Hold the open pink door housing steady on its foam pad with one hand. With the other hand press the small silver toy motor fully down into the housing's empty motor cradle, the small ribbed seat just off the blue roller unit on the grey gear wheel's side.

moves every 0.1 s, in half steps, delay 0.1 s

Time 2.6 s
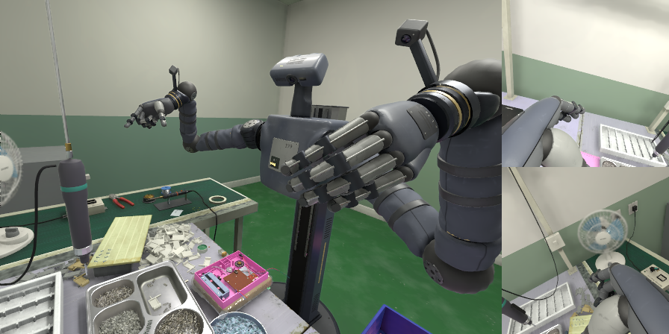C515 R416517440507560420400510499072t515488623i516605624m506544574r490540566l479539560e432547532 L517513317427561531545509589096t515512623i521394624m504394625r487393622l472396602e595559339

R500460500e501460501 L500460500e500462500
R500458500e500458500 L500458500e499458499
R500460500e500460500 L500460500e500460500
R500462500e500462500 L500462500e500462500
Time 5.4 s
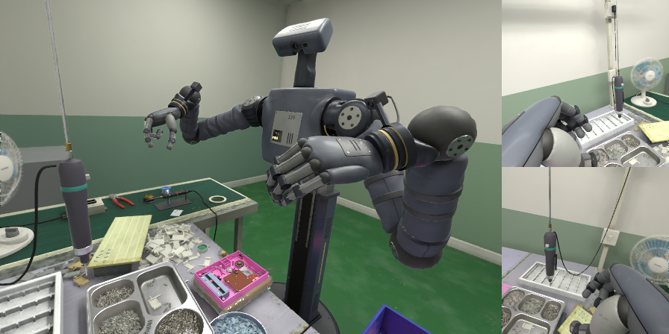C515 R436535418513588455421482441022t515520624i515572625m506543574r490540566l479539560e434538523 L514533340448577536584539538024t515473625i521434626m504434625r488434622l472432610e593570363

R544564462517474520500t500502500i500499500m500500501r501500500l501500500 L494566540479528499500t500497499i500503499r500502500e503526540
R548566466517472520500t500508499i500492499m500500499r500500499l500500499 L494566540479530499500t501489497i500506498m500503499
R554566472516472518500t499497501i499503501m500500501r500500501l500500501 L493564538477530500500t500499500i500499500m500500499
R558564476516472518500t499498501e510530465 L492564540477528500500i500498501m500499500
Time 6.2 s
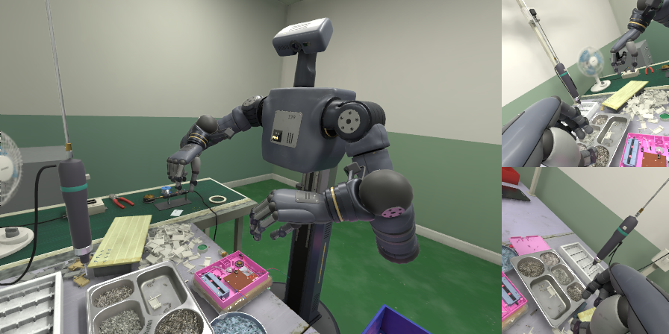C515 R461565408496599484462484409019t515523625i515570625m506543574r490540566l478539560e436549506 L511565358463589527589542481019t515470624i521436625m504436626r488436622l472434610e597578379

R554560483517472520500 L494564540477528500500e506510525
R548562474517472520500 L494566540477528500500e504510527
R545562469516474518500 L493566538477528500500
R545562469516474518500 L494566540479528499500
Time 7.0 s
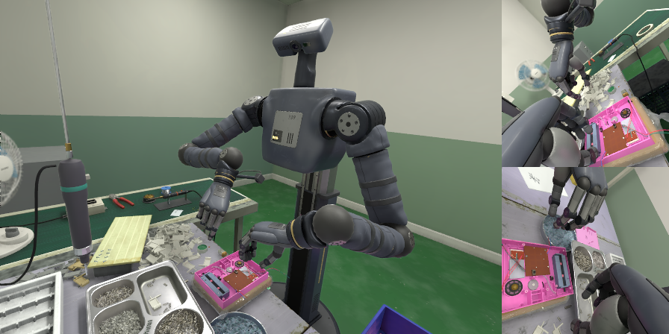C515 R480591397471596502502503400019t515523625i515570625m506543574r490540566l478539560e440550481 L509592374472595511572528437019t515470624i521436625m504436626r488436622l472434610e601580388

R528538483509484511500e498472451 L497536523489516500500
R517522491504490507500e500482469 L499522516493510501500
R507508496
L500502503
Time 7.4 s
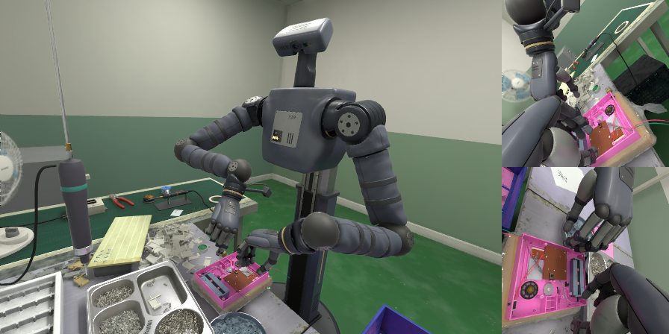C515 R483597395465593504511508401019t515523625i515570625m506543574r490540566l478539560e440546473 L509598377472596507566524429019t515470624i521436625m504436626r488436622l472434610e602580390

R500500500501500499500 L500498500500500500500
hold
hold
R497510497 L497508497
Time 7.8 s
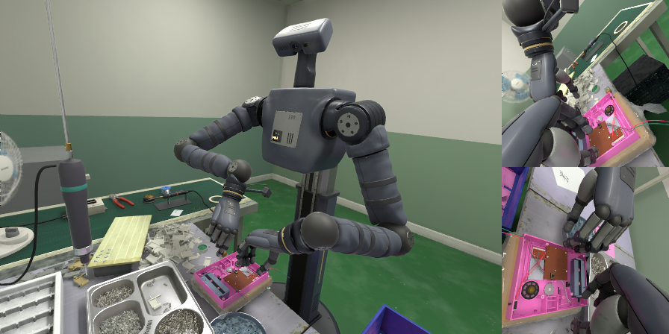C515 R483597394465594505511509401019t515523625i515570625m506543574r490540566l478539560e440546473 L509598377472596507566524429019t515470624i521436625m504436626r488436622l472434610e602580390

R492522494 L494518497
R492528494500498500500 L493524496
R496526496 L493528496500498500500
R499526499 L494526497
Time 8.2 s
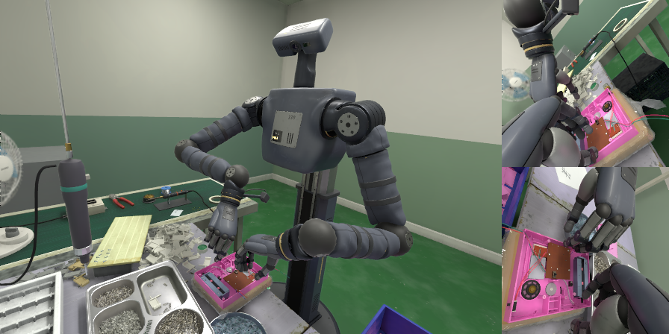C515 R482602393465594505511509401019t515523625i515570625m506543574r490540566l478539560e441548474 L507603376472596507567524430019t515470624i521436625m504436626r488436622l472434610e601581390

R503526500 L499524499
R503526500 L500522500
R503526500 L501520501
R503520500 L501516501e499502510
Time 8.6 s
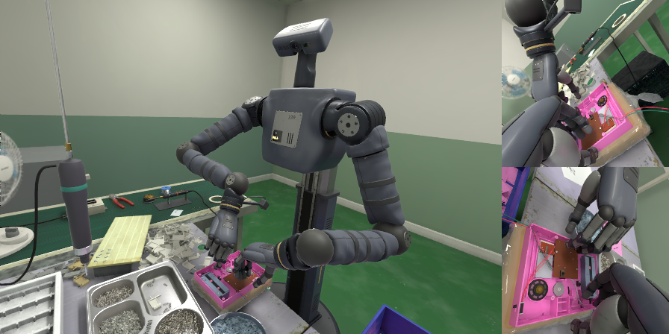C515 R483608393465594504512509401019t515523625i515570625m506543574r490540566l478539560e442550474 L507608376472596507567524430019t515470624i521436625m504436626r488436622l472434610e601581391

R501510501 L500510500e496502507
R500504500 L500504500e497500503
hold
L500500500
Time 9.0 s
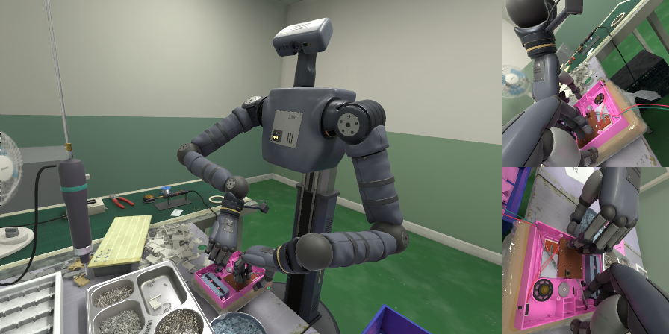C515 R483610393465594504512509401019t515523625i515570625m506543574r490540566l478539560e443550474 L507609376472596507567524430019t515470624i521436625m504436626r488436622l472434610e601581393

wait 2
R501504501
R503506503
R504506504
R504502504
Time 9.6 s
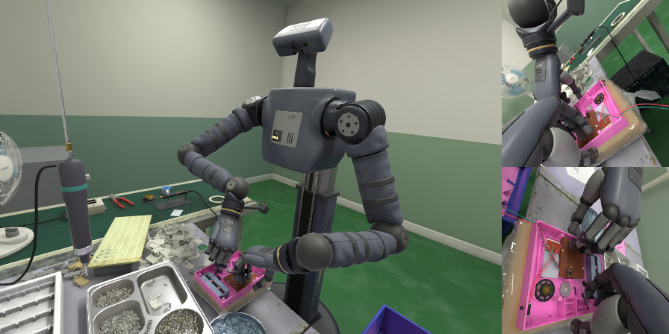C515 R483611393465594504512509401019t515523625i515570625m506543574r490540566l478539560e443551475 L507609376472596507567524430019t515470624i521436625m504436626r488436622l472434610e601581393

R504500504
R503498503
R503496503
hold
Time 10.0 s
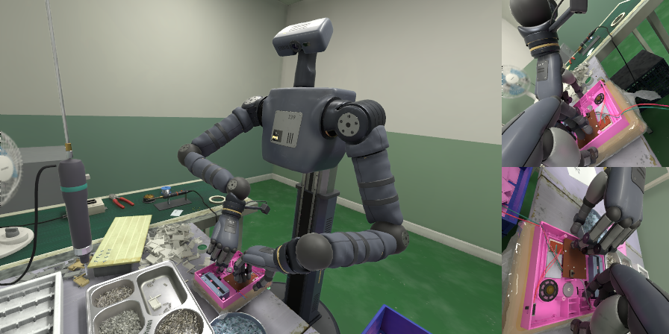C515 R484610394465594504512509401019t515523625i515570625m506543574r490540566l478539560e443551475 L507609376472596507567524430019t515470624i521436625m504436626r488436622l472434610e601581393

R501496501
R503494500
R504494501
R504496501
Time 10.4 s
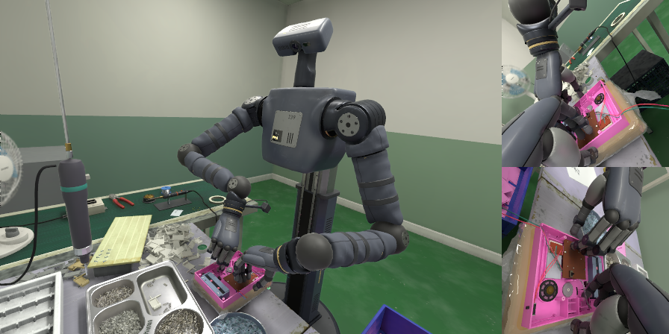C515 R485609394465594504512509401019t515523625i515571625m506543574r490540566l478539560e443551475 L507609376472596507567524430019t515470624i521436625m504436626r488436622l472434610e601581393

R504498501
R507498501
hold
hold
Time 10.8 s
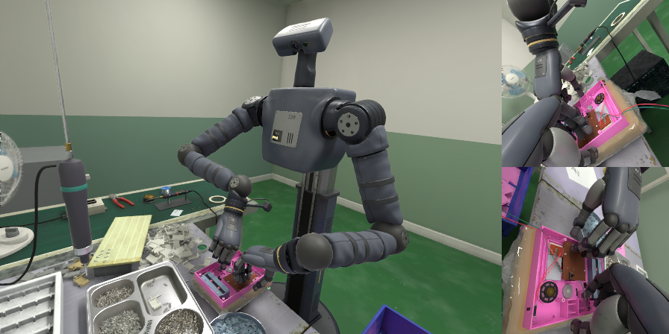C515 R486609395465594504512509401019t515523625i515571625m506543574r490540566l478539560e443551474 L507609376472596507567524430019t515470624i521436625m504436626r488436622l472434610e601581393

hold
hold
R496496499 Lt500495500i500505500m500506500r500505500l500506500
R493492496 L500502500
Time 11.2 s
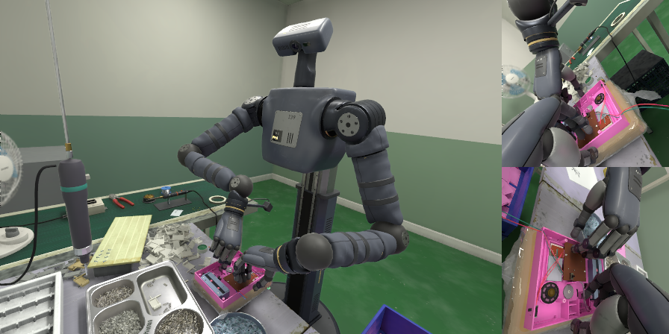C515 R485609395465594504512509401019t515523625i515571625m506543574r490540566l478539560e443551474 L507609376472596507567524430017t515469624i521437626m504437626r488436622l472435610e601581393

R493478499 Lt500495500i500506500m500506500r500505500l500506499
R494464500500502500500e493492501 Lt500495500i500506500m500506499r500505500l500507499
R496468501499508501500e499498499 Lt500496500i500506500m500506500r500505500
R499482507499514501500e503500494 Lt500496500i500506500m500506500r500505500l500505500
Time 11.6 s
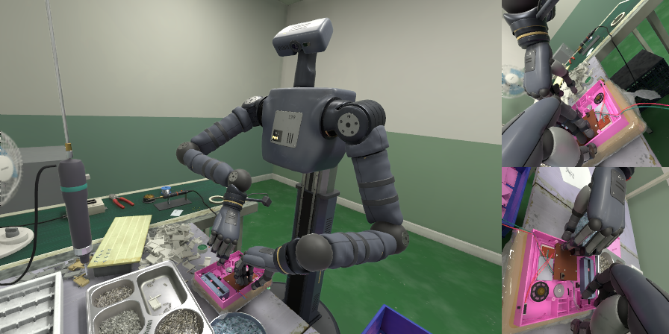C515 R484603395465594505508508401019t515523625i515571625m506543574r490540566l478539560e442549474 L507609376472596507567524430002t515463625i521446626m504446626r487444622l472445609e601581393

R500492508500524503500e507500484 Lt500495500i500505500m500504500r500506500l501503500
R500498508500532503500e510498476 Lt500497499i500502499m500501499r500508500l501505500
R501502510499536504500 Lt500493497i500503498m500501498
R500502511499538504500e517506475 Li500503498
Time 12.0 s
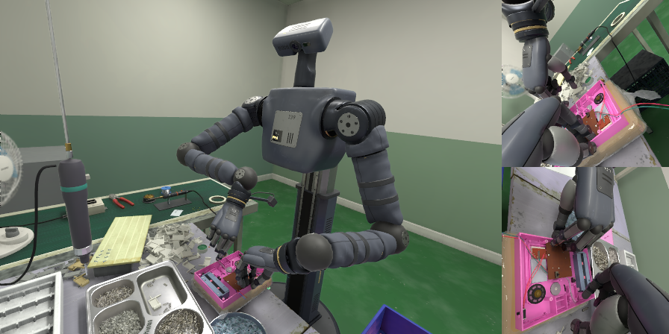C515 R484602397465593513483507402019t515523625i515571625m506543574r490540566l478539560e444550470 L507609376472596507567524430000t515462624i521449626m504448625r487452622l473449609e601581393

R500502514499538504500e514498472 Lt501490498i500503499m500504499l500502500
R499500513499536504500e513490467 Lr500501499
R500502511499536504500e510482462 Lt501491498
R500500511499538504500e510478459
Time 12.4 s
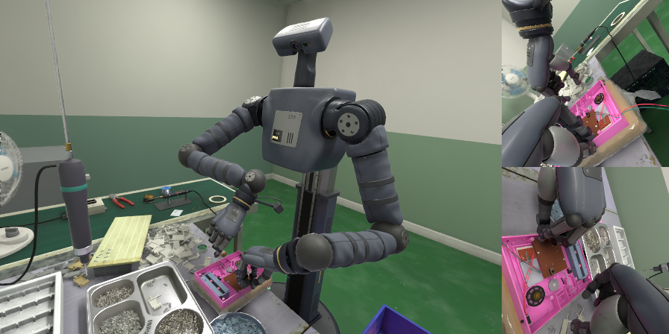C515 R484602400467592520459505409019t515523625i515571625m506543574r490540566l478539560e447548463 L507609376472596507567524430000t515462625i521450626m504449626r487453621l472451609e601581393

R500500511500538503500e511478460
R500502511500536503500e511478463
R499500513499536504500e513478465
R499500513499538504500e513476465
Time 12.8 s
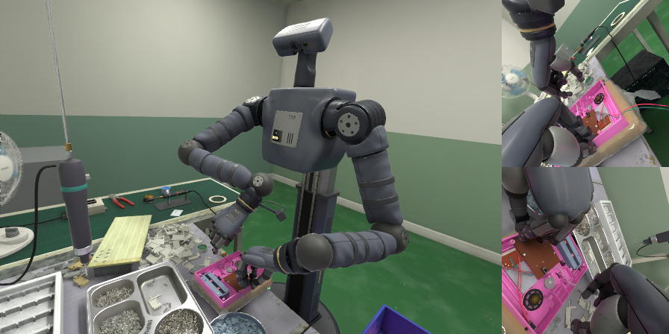C515 R484603403472592528435503424019t515523625i515571625m506543574r490540566l478539560e449543455 L507609376472596507567524430000t515462625i521450626m504449626r487453621l472451609e601581393

R499502513500538503500e513478467
R500500511500536503500e514492477
R500500511499536504500e514498483
R499500513499538504500e513482476
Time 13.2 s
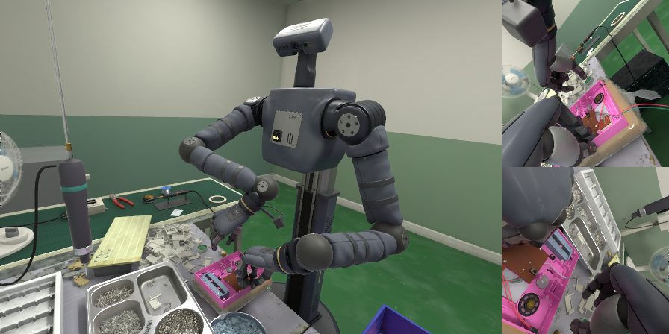C515 R484603406479591535414500449019t515523625i515571625m506543574r490540566l478539560e452541450 L507609376472596507567524430000t515462625i521450626m504449626r487453621l472451609e601581393

R499500513499538504500e510466470
R499500513499536504500e510464470
R499502513500536503500e508470475
R499500513499538501500e508476480
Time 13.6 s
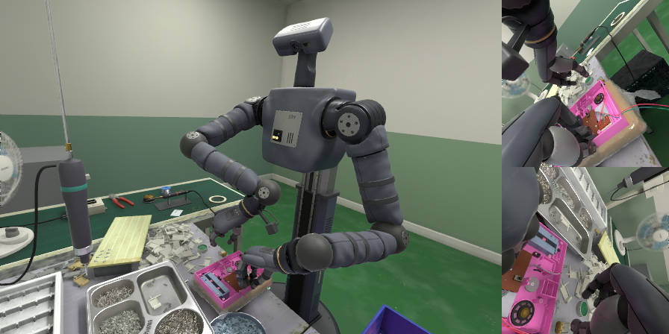C515 R484603409486591538404497471019t515523625i515571625m506543574r490540566l478539560e455534443 L507609376472596507567524430000t515462625i521449626m504449626r487453621l472451609e601581393

R499500513497538503500e506480486
R497500514499536504500e506486489
R497500514500536503500e504492493
R499500513500538503500e503492494
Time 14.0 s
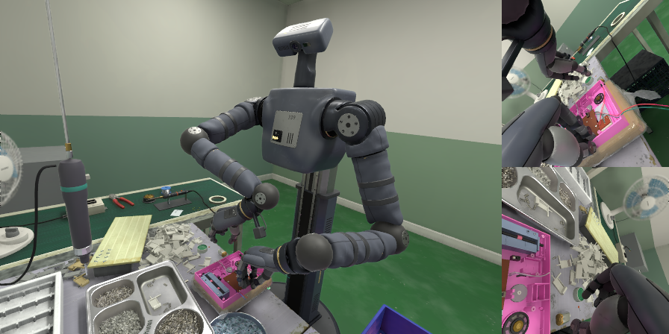C515 R484603412495592540400495500019t515523625i515571625m506543574r490540566l478539560e456531441 L507609376472596507567524430000t515462625i521449626m504449626r487453621l472451609e601581393

R499500513499538504500e501492496
R499500513499536504500e497494500
R497500514499536501500e496500504 Lt501490497m500502499
R499502516499536501500e493502507
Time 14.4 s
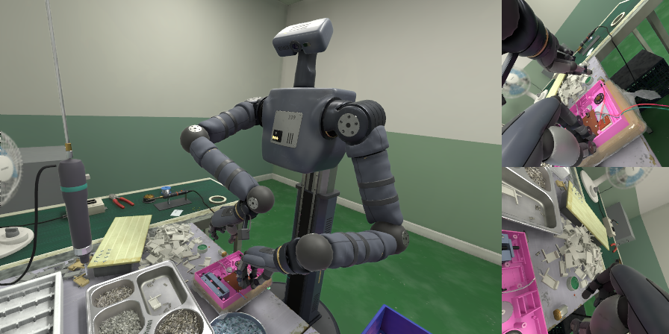C515 R484603415504592539404492528019t515523625i515571625m506543574r490540566l478539560e455530441 L507609376472596507567524430000t515462625i521449626m504449626r487453621l472451609e601581393

R499502516499536504500e493504507
R497502514499538504500e492504509
R497502514500538503500e490510513
R499506516500536503500
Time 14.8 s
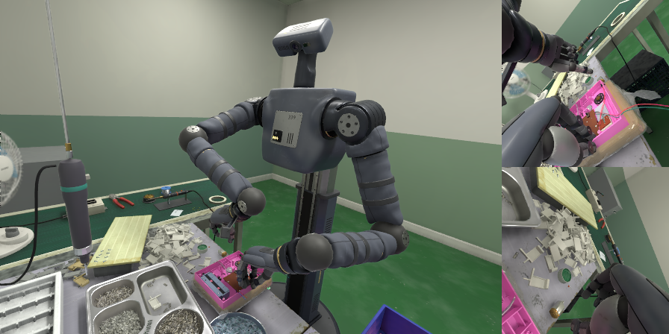C515 R484604418512593535416490554019t515523625i515571625m506543574r490540566l478539560e454531443 L507609376472596507567524430000t515462625i521449626m504449626r487453621l472451609e601581393

R500518514497532503500
R499528513499528501500e497532520
R499526507499518501500e501532516
R499518504499508501500e503520508
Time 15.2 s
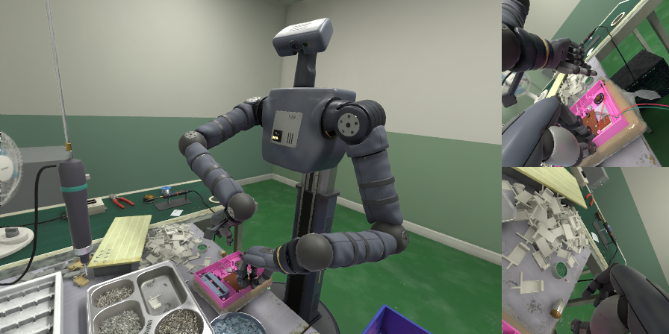C515 R484609420517593531429490570019t515523625i515571625m506543574r490540566l478539560e453537447 L507609376472596507567524430000t515462625i521449626m504449626r487453621l472451609e601581393

Re501510504
R500502500
R500500500500500500500
hold
R499502499
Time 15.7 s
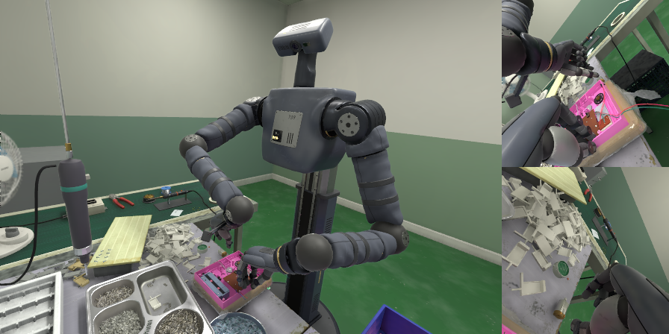C515 R484610421517594531430489571019t515523625i515571625m506543574r490540566l478539560e453538448 L507609376472596507567524430000t515462625i521449626m504449626r487453621l472451609e601581393

R499510496
R497518494
R497520494500498500500e510518501
R499518496e510522504
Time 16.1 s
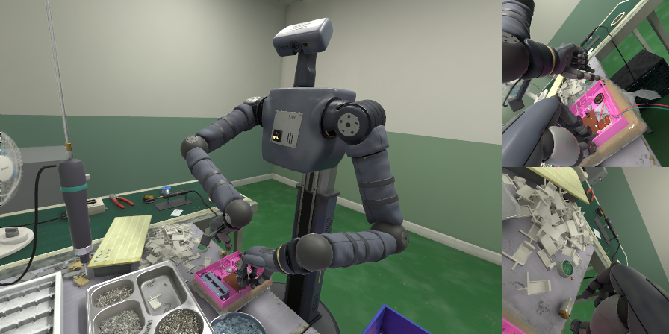C515 R483613419517593531430489571019t515523625i515571625m506543574r490540566l478539560e454540447 L507609376472596507567524430000t515462625i521449626m504449626r487453621l472451609e601581393

R499520499e508516503
R500520500e510518504
R501516501e507516504
R500512500e504508501
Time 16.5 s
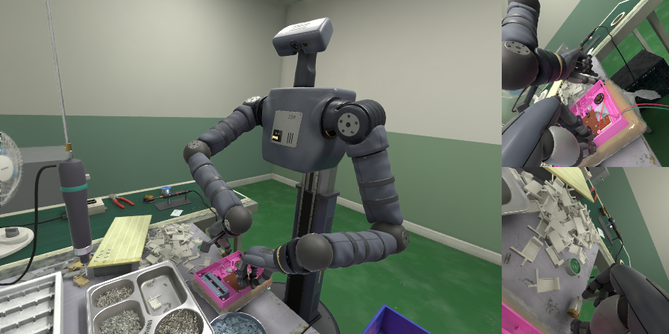C515 R484617419517593531430489570019t515523625i515571625m506543574r490540566l478539560e456544448 L507609376472596507567524430000t515462625i521449626m504449626r487453621l472451609e601581393

Re503506500
hold
hold
hold
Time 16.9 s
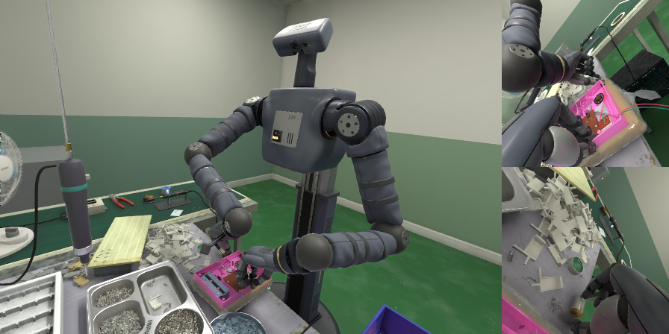C515 R484618419517593531430489570019t515523625i515571625m506543574r490540566l478539560e457545448 L507609376472596507567524430000t515462625i521449626m504449626r487453621l472451609e601581393

hold
R500502500
hold
hold
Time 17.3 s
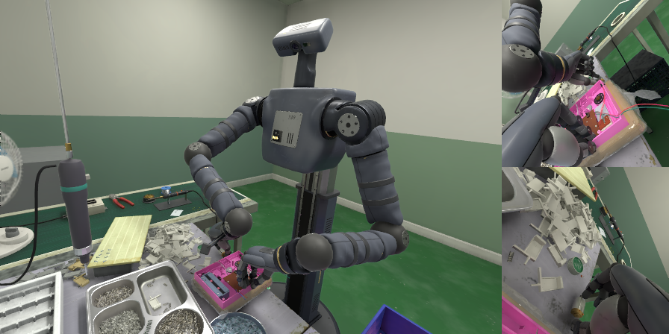C515 R483618419517594531430489570019t515523625i515571625m506543574r490540566l478539560e457545448 L507609376472596507567524430000t515462625i521449626m504449626r487453621l472451609e601581393

hold
Rt501507500i500495500
hold
Rt500507500i500495500
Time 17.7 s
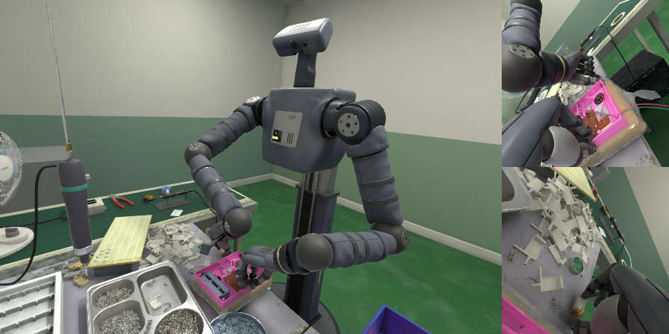C515 R483618419517594531430489570013t515527625i515569626m506543574r490540566l478539560e457545448 L507609376472596507567524430000t515462625i521449626m504449626r487453621l472451609e601581393

Rt500506500i500494500
Rt500501500i500496500
Rt500505498i500495498m500500499r500500499l501500499
Rt501509497i502491497m500500497r500500497l501500498
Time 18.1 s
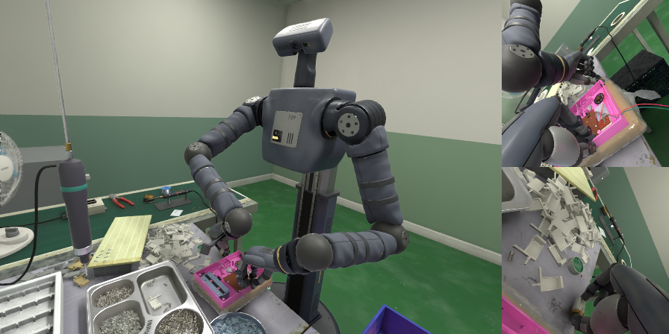C515 R483618419517594531430489570010t515529625i515567625m506543574r490540566l479539560e457545448 L507609376472596507567524430000t515462625i521449626m504449626r487453621l472451609e601581393

Rt501513496i502488496l501500497
Rm500500497r500500497
Rm500500497r500500497l501500497
Rm500500497r500500497
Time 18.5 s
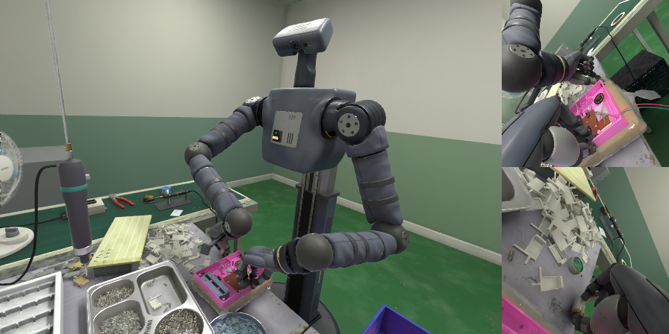C515 R484618419517594531430489570009t515530624i515567625m506543571r490540563l479539557e457545448 L507609376472596507567524430000t515462625i521449626m504449626r487453621l472451609e601581393

Rm500500497r500500497l500500498
Rm500500497r500500497l500500498
R499494501
R499482501m500500497r500501497l500501498e492486497
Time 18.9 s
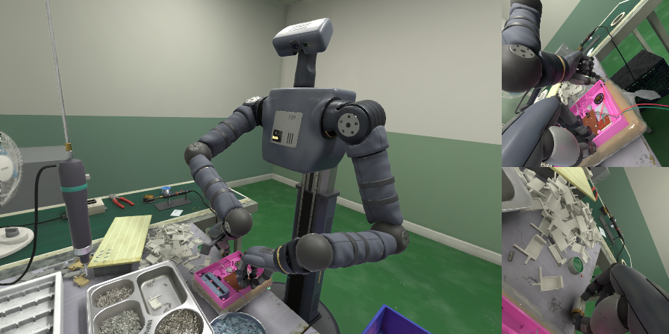C515 R483617419517594531430489570009t515530624i515567625m506543567r490540559l479540554e456545448 L507609376472596507567524430000t515462625i521449626m504449626r487453621l472451609e601581393

R500464500500498500500e487468490
R500446497501492499500m500500497l500501498e483448483
R501440493501484499500e487442479
R501450490501474499500m500501498r499501499l500501499e496448476
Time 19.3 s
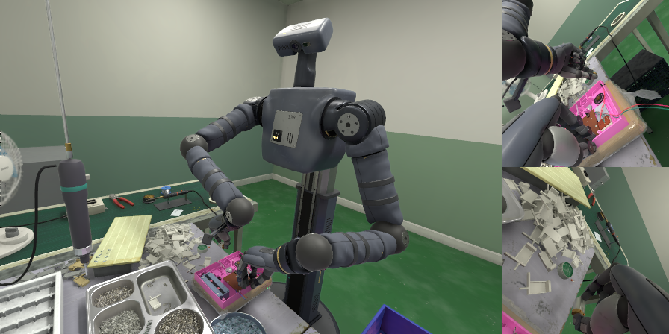C515 R483606418514593533424490564009t515530624i515567625m506544563r490541557l479541552e453535445 L507609376472596507567524430000t515462625i521449626m504449626r487453621l472451609e601581393

R503468489503468497500e504458476
R501486487504464499500e511478480
R501494487503462500500m500501500r500502499e514494486
R501498487501462499500e511494489
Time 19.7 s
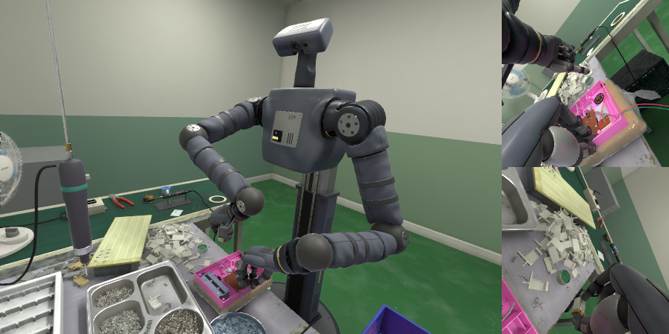C515 R483602416506592538409489540010t515530624i515567625m506545563r490542556l478542551e455529441 L507609376472596507567524430000t515462625i521449626m504449626r487453621l472451609e601581393

R501500487503462497500e508494491
R503500486503462497500e507498493
R503498486501464499500e504500496
R501498487501464499500e501500499
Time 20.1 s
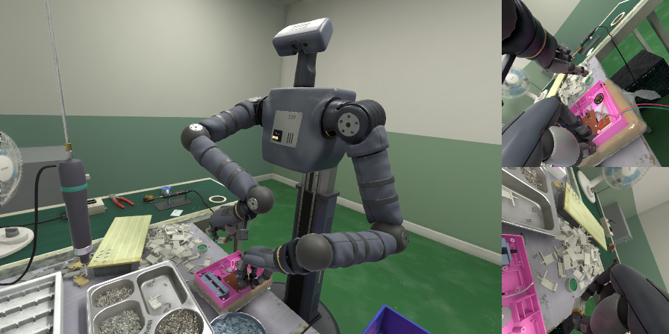C515 R484602413498592540402491516010t515530624i515567625m506545563r490543556l478542551e457528439 L507609376472596507567524430000t515462625i521449626m504449626r487453621l472451609e601581393

R501498487501462499500e500500500
R503500489501462499500e499506504
R503500489501462499500e496510507
R503498489501462499500e493510510
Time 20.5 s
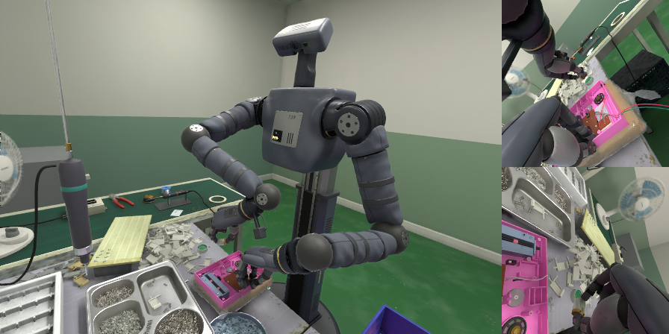C515 R484602410487591539401492487010t515531624i515567625m506545563r490543556l478542551e457529440 L507609376472596507567524430000t515462625i521449626m504449626r487453621l472451609e601581393

R503498489501462499500e490512513
R501500487501464499500e490516516
R501500487501464499500e489516517
R501498490501462499500e486516520
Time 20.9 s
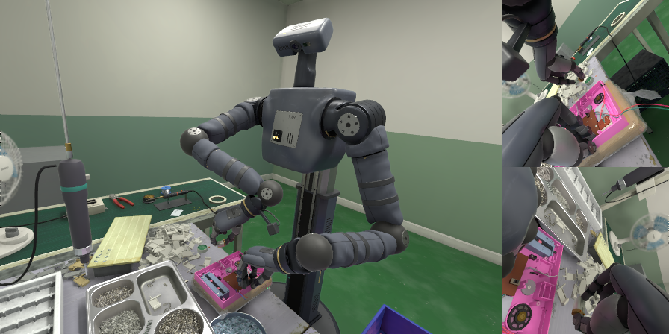C515 R484602407477591535409493459010t515531624i515567625m506545563r490543556l478542551e455533443 L507609376472596507567524430000t515462625i521449626m504449626r487453621l472451609e601581393

R501498490501462496500e485518524
R501498490501462496500e483518525
R501500490501462499500e483516525
R501500490501462499500e484504518
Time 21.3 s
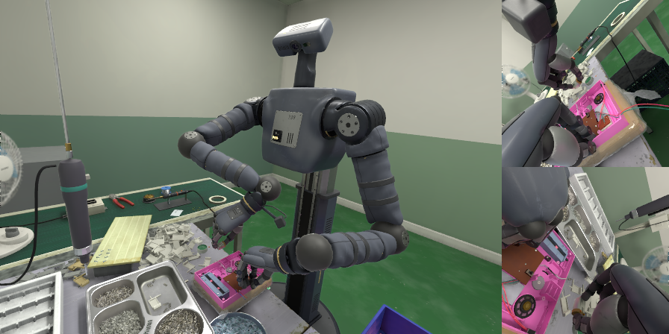C515 R484601405470591529425496434010t515531624i515567625m506545563r490543556l478542551e451536448 L507609376472596507567524430000t515462625i521449626m504449626r487453621l472451609e601581393

R501498487501462499500e483476506
R500498489501464499500e482460499
R501498490501464499500e482464501
R501498490503462497500
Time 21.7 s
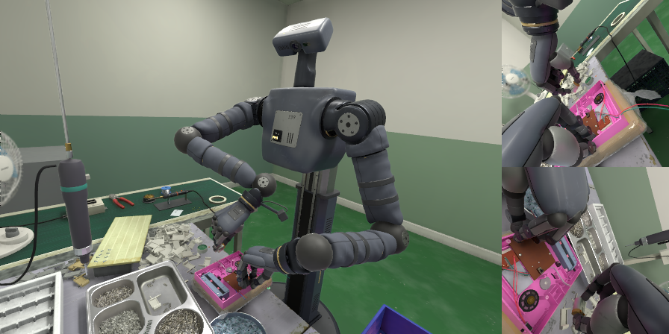C515 R484601401463591519450498414010t515531624i515567625m506545563r490543556l478542551e447530449 L507609376472596507567524430000t515462625i521449626m504449626r487453621l472451609e601581393

R500498489503462497500
R499498490501462499500e477484520
R501498490500462497500e476486524
R500500492501464496500e477476520
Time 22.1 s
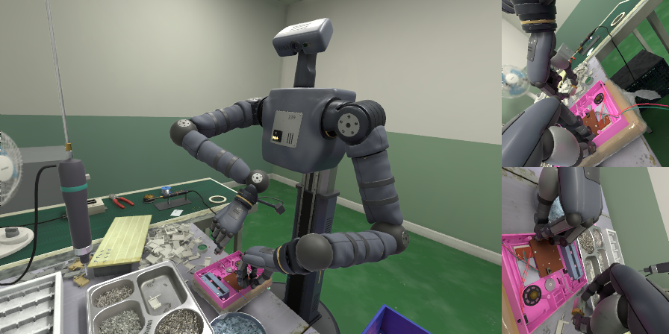C515 R484601399460591509477500403010t515531624i515567625m506545563r490543556l478542551e443525452 L507609376472596507567524430000t515462625i521449626m504449626r487453621l472451609e601581393

R499500490503464497500
R500498489501462499500
R501498490501462499500t502511497e480476520
R500498489503462497500e477494531
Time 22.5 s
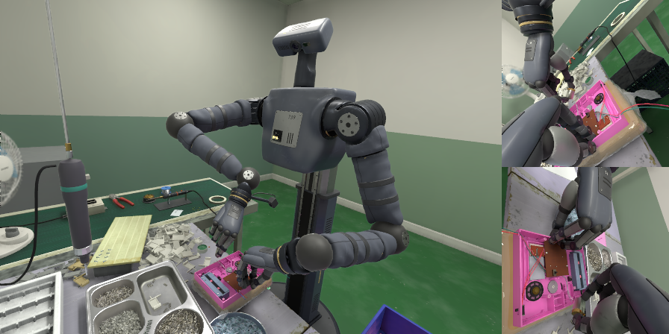C515 R484601396460592499506502400010t516530624i515567625m506545563r490543556l478542551e439519456 L507609376472596507567524430000t515462625i521449626m504449626r487453621l472451609e601581393

R499498490503464497500e475510542
R499498490501464496500e477512542
R499498490500462497500e483492528
R497498489501462499500e487476516
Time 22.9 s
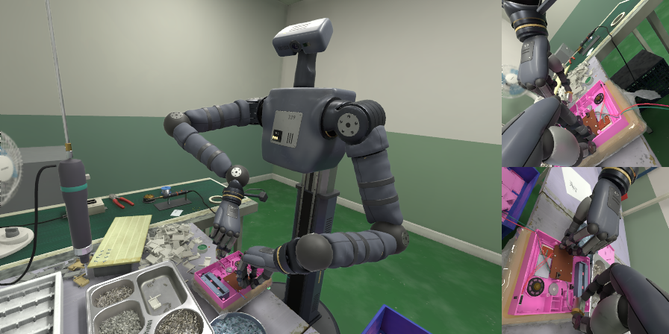C515 R484600393463592490534503406010t516530624i515567625m506545563r490543556l478542551e434520463 L507609376472596507567524430000t515462625i521449626m504449626r487453621l472451609e601581393

R499498487503462497500
R500498489503462497500
R499498490503464497500
R499500490503466497500
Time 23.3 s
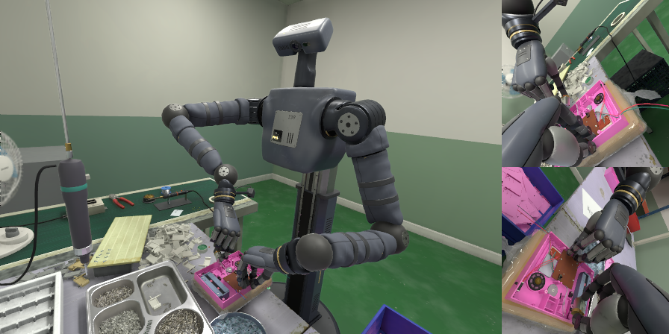C515 R484600391468593483556504417010t516530624i515567625m506545563r490543556l478542551e433512463 L507609376472596507567524430000t515462625i521449626m504449626r487453621l472451609e601581393

R499498493501470499500e500476497
R497498494500480497500
R499498496500490497500
R499500499500496500500
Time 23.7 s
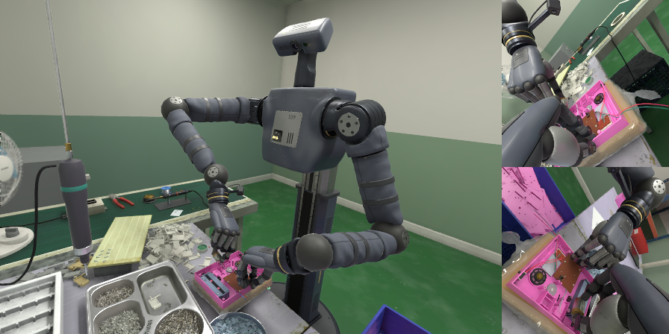C515 R483600389472594478569504428010t516530624i515567625m506545563r490543556l478542551e433507463 L507609376472596507567524430000t515462625i521449626m504449626r487453621l472451609e601581393

hold
hold
R501500501
R501504501500498500500
R500514500500494503500
